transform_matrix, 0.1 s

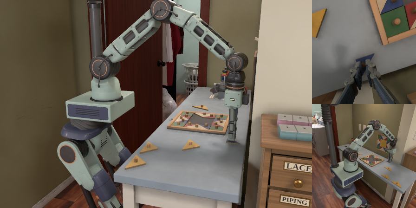R 599 -70 31, -1 0 -100, 10 100 0, 11. Base. Camera 668 -1214 461, -30 92 -27, 95 31 0
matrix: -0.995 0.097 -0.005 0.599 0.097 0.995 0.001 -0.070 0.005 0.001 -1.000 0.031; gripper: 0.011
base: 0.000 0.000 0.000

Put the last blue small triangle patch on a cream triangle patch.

matrix: -0.995 0.097 -0.005 0.599 0.097 0.995 0.001 -0.070 0.005 0.000 -1.000 0.038; gripper: 0.000
